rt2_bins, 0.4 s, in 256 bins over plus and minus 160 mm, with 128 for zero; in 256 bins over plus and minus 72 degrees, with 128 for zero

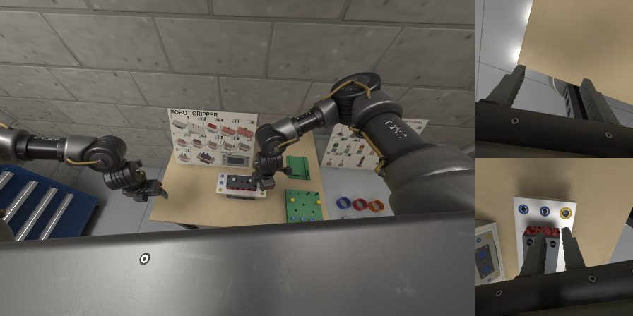R 371 -122 129, 0 0 -100, -99 -17 0, 22. L 336 318 150, 0 -1 -100, 0 -100 1, 76. Base. Camera 117 -2 794, 51 -3 -86, -6 -100 0

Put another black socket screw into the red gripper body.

0 119 51 114 128 128 181 203 128 128 128 128 128 128 79 128 128 128
